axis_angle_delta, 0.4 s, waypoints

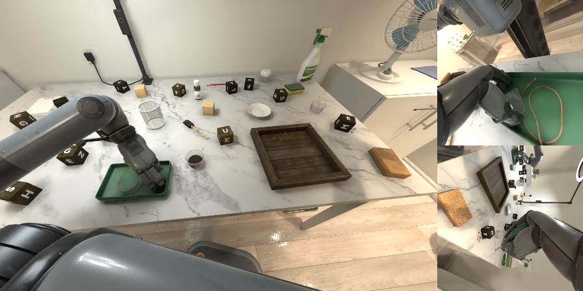R 590 -542 210, 72 9 -69, -13 99 -1, 2, tips 24 36 122, 25 62 126, 6 46 119, -14 43 56. L 299 285 20, 0 1 -100, 48 88 0, 72, tips 17 -3 124, 28 -90 125, 6 -92 124, -13 -41 66. Base. Head 13 50. Camera 126 17 439, 63 14 -76, 22 -98 0

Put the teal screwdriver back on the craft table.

right position: 0.0 0.0 0.0; gripper: 0.1; thumb: -0.2 0.9 -0.3; index: -0.2 -1.4 -0.5; middle: 0.0 0.4 0.3; ring: 0.0 0.0 0.0
left position: -0.1 -0.2 8.7; rotation: 0.99 0.11 -0.08 0.2; gripper: 7.1; thumb: 0.0 0.0 0.0; index: 0.0 0.0 0.0; middle: 0.0 0.2 0.1; ring: 0.0 0.0 0.0
base: 0.0 0.0 0.0
